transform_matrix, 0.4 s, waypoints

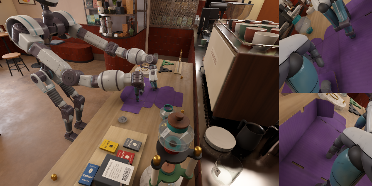R 884 -104 22, 1 0 -100, 1 100 0, 46, tips 22 13 153, 21 104 154, 8 54 91. L 971 38 21, 20 -4 -98, -32 94 -10, 21, tips 24 -29 133, 25 -88 135, 8 -54 93. Base. Camera 1145 -990 693, -23 79 -57, 96 29 1
right matrix: -1.000 0.006 0.008 0.884 0.006 1.000 0.004 -0.104 -0.008 0.004 -1.000 0.022; gripper: 0.046; thumb: 0.022 0.013 0.153; index: 0.021 0.104 0.154; middle: 0.008 0.054 0.091
left matrix: -0.925 -0.325 0.196 0.971 -0.339 0.940 -0.041 0.038 -0.171 -0.104 -0.980 0.021; gripper: 0.021; thumb: 0.024 -0.029 0.133; index: 0.025 -0.088 0.135; middle: 0.008 -0.054 0.093
base: 0.000 0.000 0.000

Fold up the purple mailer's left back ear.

right matrix: -1.000 0.005 -0.001 0.883 0.005 1.000 0.000 -0.106 0.001 0.000 -1.000 0.000; gripper: 0.047; thumb: 0.021 0.011 0.153; index: 0.022 0.104 0.155; middle: 0.009 0.054 0.091
left matrix: -0.928 -0.321 0.191 0.974 -0.334 0.942 -0.036 0.036 -0.168 -0.097 -0.981 0.008; index: 0.025 -0.087 0.134; middle: 0.008 -0.054 0.094
